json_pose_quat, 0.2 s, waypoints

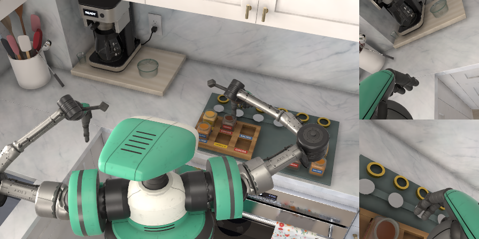R 497 -354 135, 2 1 -100, 78 -63 1, 56, tips 15 11 125, 24 82 126, 6 82 125, -10 41 60, -21 39 55. L 392 229 221, 0 0 -100, -100 0 0, 96, tips 15 12 123, 21 -106 124, 4 -106 125, -13 -107 122, -28 -104 102. Base. Camera -659 -8 1258, 71 -7 -70, -11 -99 -2
{"right": {"position": [0.497, -0.354, 0.135], "rotation": [0.000, 0.901, 0.433, 0.009], "gripper": 0.056, "thumb": [0.015, 0.011, 0.125], "index": [0.024, 0.082, 0.126], "middle": [0.006, 0.082, 0.125], "ring": [-0.010, 0.041, 0.060], "little": [-0.021, 0.039, 0.055]}, "left": {"position": [0.392, 0.229, 0.221], "rotation": [0.001, 0.707, -0.707, 0.000], "gripper": 0.096, "thumb": [0.015, 0.012, 0.123], "index": [0.021, -0.106, 0.124], "middle": [0.004, -0.106, 0.125], "ring": [-0.013, -0.107, 0.122], "little": [-0.028, -0.104, 0.102]}, "base": [0.000, 0.000, 0.000]}

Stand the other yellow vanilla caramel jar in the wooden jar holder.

{"right": {"position": [0.470, -0.403, 0.141], "rotation": [-0.003, 0.909, 0.417, 0.006], "gripper": 0.055, "index": [0.023, 0.082, 0.126], "ring": [-0.010, 0.040, 0.065], "little": [-0.022, 0.040, 0.056]}, "left": {"position": [0.392, 0.228, 0.222]}}
